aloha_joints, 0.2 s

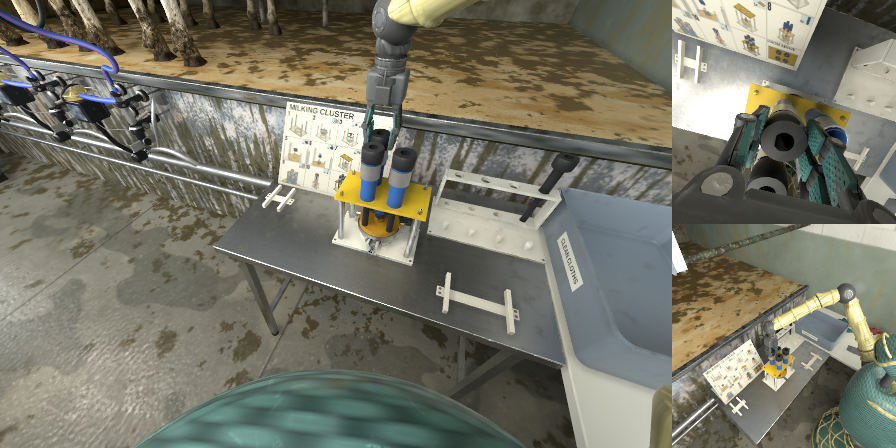R joints 147 12 34 96 -30 -64 54, 735 -44 320, 0 0 -100, -26 -97 0, 48. Torso joints 552. Camera 131 8 622, 70 7 -71, 10 -100 0
[2.564, 0.209, 0.593, 1.673, -0.528, -1.115, 0.947, 0.43, 0.552]

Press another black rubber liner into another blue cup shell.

[2.563, 0.206, 0.593, 1.670, -0.526, -1.125, 0.945, 0.23, 0.553]
